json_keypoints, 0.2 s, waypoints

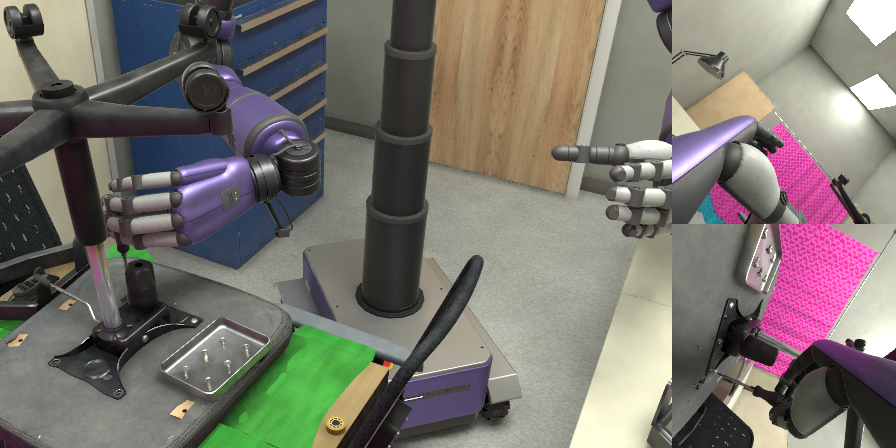R 442 -721 910, -45 -88 -18, 88 -47 11, 27, tips 27 55 217, 37 106 219, 8 109 219, -22 105 213, -48 107 191. L 754 12 1080, -18 -98 10, -96 15 -24, 168, tips 26 18 216, 37 -182 218, 7 -183 219, -22 -184 213, -49 -181 180. Camera 1647 -705 1605, -81 26 -52, 29 96 2
{"right": {"points": [495.4, -615.8, 931.4, 421.4, -709.9, 907.0, 462.1, -731.8, 912.1], "thumb": [26.6, 54.9, 217.5], "index": [37.1, 105.9, 219.1], "middle": [7.5, 109.4, 219.1], "ring": [-21.5, 104.6, 212.8], "little": [-48.3, 106.6, 190.9]}, "left": {"points": [775.7, 129.5, 1068.4, 663.8, 26.6, 1058.0, 844.0, -2.3, 1103.0], "thumb": [26.3, 18.5, 216.2], "index": [36.8, -182.3, 218.3], "middle": [7.0, -182.9, 219.3], "ring": [-21.9, -184.0, 212.7], "little": [-49.1, -180.7, 180.0]}}

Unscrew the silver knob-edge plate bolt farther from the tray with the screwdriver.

{"right": {"points": [495.0, -615.7, 929.6, 427.7, -713.5, 906.1, 455.4, -728.3, 909.7], "thumb": [28.6, 82.9, 208.5], "index": [36.0, 87.0, 212.4], "middle": [7.9, 103.9, 217.1], "ring": [-21.1, 101.2, 211.8], "little": [-48.5, 107.3, 190.9]}, "left": {"points": [775.8, 129.5, 1068.4, 663.9, 26.6, 1057.9, 844.1, -2.3, 1103.0]}}
